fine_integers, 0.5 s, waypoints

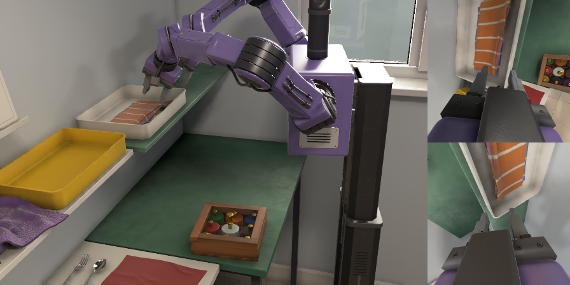R 485 -52 1249, 38 -39 -84, 87 -15 47, 47. L 516 121 1250, 39 -39 -83, -87 16 -48, 47. Base. Camera 145 1461 1709, 14 -90 -41, -99 -13 -3
48455,-5235,124869,20303,15684,875,4687,51643,12090,125021,-17924,23325,-8752,4697,0,0,0

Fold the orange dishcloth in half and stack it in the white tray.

39808,-8432,121869,21468,17880,782,7185,42590,11866,122021,-19441,23281,-5374,7195,-3,0,11
